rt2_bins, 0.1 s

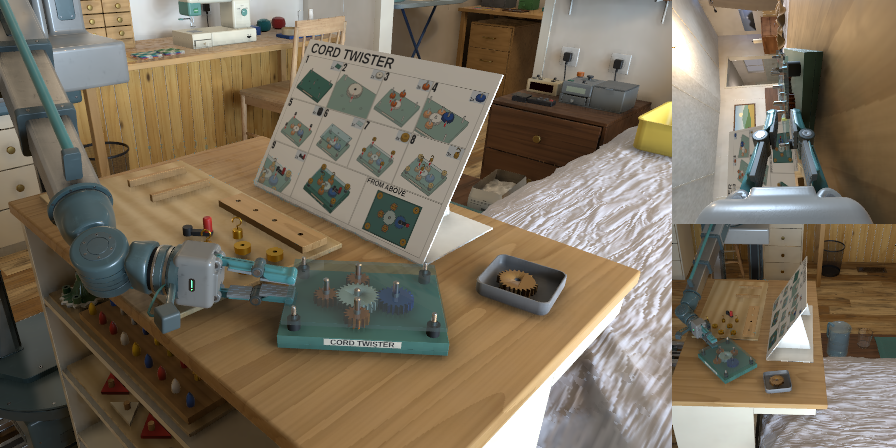R 883 10 41, 76 65 -10, -7 -6 -100, 16. Base. Camera 1342 -390 430, -61 66 -44, 73 69 2

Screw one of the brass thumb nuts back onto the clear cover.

0 124 125 129 128 128 128 212 128 128 128
